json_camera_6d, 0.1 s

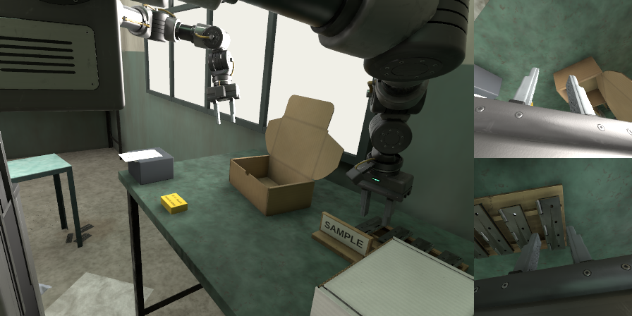R 326 135 656, 8 90 43, -63 -29 72, 41. L -41 -135 1000, 8 100 2, 96 -8 -26, 44. Base. Camera 372, 6 -94 -33
{"right": {"position": [0.326, 0.135, 0.656], "rotation": [-0.775, 0.325, -0.542, -0.628, -0.290, 0.722], "gripper": 0.041}, "left": {"position": [-0.041, -0.135, 1.000], "rotation": [0.253, -0.037, 0.967, 0.964, -0.077, -0.255], "gripper": 0.044}, "base": [0.000, 0.000, 0.000]}

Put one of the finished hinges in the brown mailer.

{"right": {"position": [0.323, 0.139, 0.655], "rotation": [-0.797, 0.308, -0.520, -0.600, -0.300, 0.742], "gripper": 0.041}, "left": {"position": [-0.041, -0.135, 1.001], "rotation": [0.253, -0.037, 0.967, 0.964, -0.077, -0.255], "gripper": 0.044}, "base": [0.000, 0.000, 0.000]}
